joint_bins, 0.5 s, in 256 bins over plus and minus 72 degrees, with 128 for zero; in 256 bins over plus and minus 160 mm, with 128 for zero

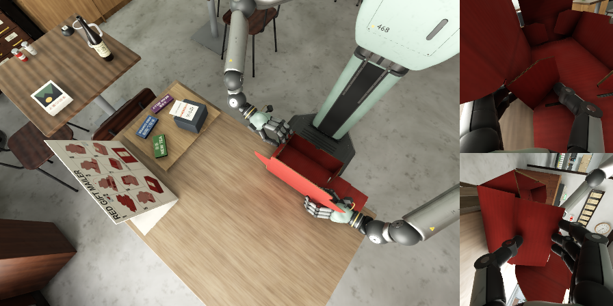R joints 51 60 -81 94 -25 43 25, 496 -125 120, 3 96 -29, -25 28 93, 48, tips 0 -32 144, 23 45 148, 0 33 147, -23 33 147. L joints 51 37 -76 58 -43 49 92, 571 103 26, 2 -94 -33, -95 8 -30, 59, tips 0 39 144, 23 -38 147, 0 -38 146, -23 -38 146. Torso joints 768. Base. Camera 865 -19 894, -24 -28 -93, -64 77 -6

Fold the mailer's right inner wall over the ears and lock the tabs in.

134 127 124 142 118 87 132 91 128 128 128 128 129 128 128 128 128 128 127 128 128 128 128 128 128 128 128 138 128 128 128 128 128 128 128 128 128 128 128 128 127 128 128 128
